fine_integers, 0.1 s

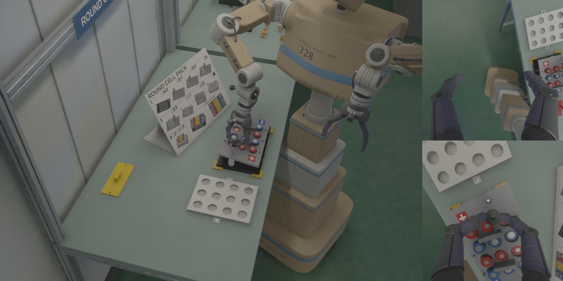R 433 -134 116, 26 0 -97, -1 -100 0, 22, tips 0 -19 145, 0 20 146. L 361 260 334, 24 0 -97, 22 -97 6, 115, tips 0 67 146, 0 -65 147. Base. Camera 1437 609 1369, -53 -46 -71, -66 75 0
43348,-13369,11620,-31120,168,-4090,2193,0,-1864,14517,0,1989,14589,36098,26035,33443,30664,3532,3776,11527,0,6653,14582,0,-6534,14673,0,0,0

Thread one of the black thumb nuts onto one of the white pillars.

44104,-12122,11370,-31108,-879,-3851,701,0,-299,13924,0,-224,13684,36096,26079,33432,30664,3530,3769,11569,0,6710,14620,0,-6528,14671,-4,-7,3
